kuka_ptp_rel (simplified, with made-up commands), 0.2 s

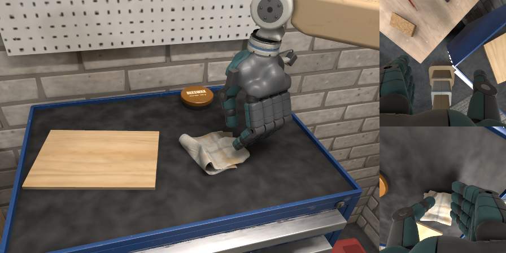R joints 0 70 96 73 -88 -151, 398 -561 1023, 5 6 -100, -92 40 -2, 40, tips 0 -33 179, 43 33 183, 14 33 183, -14 33 183, -43 33 183. L joints 74 -7 41 10 -108 117, 655 -26 1133, 0 0 -100, 0 -100 0, 156, tips 0 97 180, 43 -93 183, 14 -93 183, -14 -93 183, -43 -93 183. Torso joints 674. Camera 230 3 1456, 38 -70 -61, -86 -50 4

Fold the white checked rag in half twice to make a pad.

R: PTP_REL {A1 2.20, A2 -3.11, A3 0.71, A4 -5.69, A5 -5.03, A6 -0.22}
R: GRIP(38.4)
R: SET_thumb({thumb_x 0.0, thumb_y 1.0, thumb_z -0.1})
R: SET_index({index_x 0.0, index_y -1.7, index_z -0.4})
R: SET_middle({middle_x 0.0, middle_y -1.7, middle_z -0.4})
R: SET_ring({ring_x 0.0, ring_y -1.7, ring_z -0.4})
R: SET_little({little_x 0.0, little_y -1.7, little_z -0.4})
L: PTP_REL {A1 -0.03, A2 -0.03, A3 0.08, A4 -0.03, A5 -0.05, A6 0.02}
